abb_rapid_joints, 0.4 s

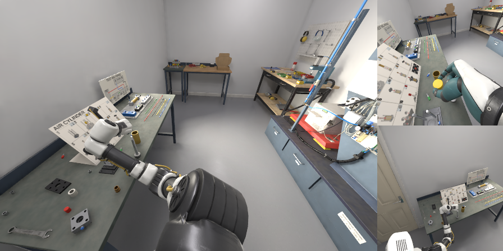R joints 29 26 96 -23 -93 109, 528 -521 1088, 66 -23 -72, -32 -95 1, 15, tips 16 26 124, 15 66 125, 7 44 65, -10 42 57, -21 41 52. Torso joints 391. Base. Head -75 35. Camera 19 -92 1510, 21 -79 -58, -96 -27 1
MoveAbsJ [28.8,26.3,95.7,-22.8,-93.4,109.1], vmax, fine, tool0;
g_MoveTo 14.8;
Set_thumb [15.7,25.5,124.2];
Set_index [15.1,66.4,125.3];
Set_middle [6.6,44.1,64.8];
Set_ring [-9.9,42.1,57.5];
Set_little [-21.4,41.5,52.2];
Set_torso [390.9];
Set_base [0.0,0.0,0.0];
Set_head [-74.5,34.8];

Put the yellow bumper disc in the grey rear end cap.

MoveAbsJ [28.8,26.5,95.5,-22.6,-93.3,109.3], vmax, fine, tool0;
g_MoveTo 0.4;
Set_thumb [16.8,30.8,123.1];
Set_index [15.9,60.8,124.1];
Set_middle [6.6,44.6,64.3];
Set_ring [-10.0,42.0,57.3];
Set_little [-21.6,41.4,51.8];
Set_base [0.6,0.6,0.1];
Set_head [-74.4,34.9];
